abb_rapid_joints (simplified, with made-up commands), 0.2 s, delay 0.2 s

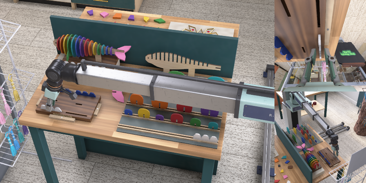R joints 4 87 291 285 2 -70 -4, 1150 -72 48, 30 1 -95, 0 100 1, 26. Torso joints 654. Base. Camera 416 1062 1384, 20 -68 -70, -97 -25 -4
MoveAbsJ [4.1,87.1,290.8,285.0,1.7,-69.8,-4.4], v10, fine, tool0;
g_MoveTo 26.0;
Set_torso [654.0];
Set_base [0.0,0.0,0.0];

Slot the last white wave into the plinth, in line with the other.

MoveAbsJ [2.9,89.2,261.7,256.1,1.1,-76.1,-3.0], v600, fine, tool0;
Set_base [0.0,0.2,0.0];
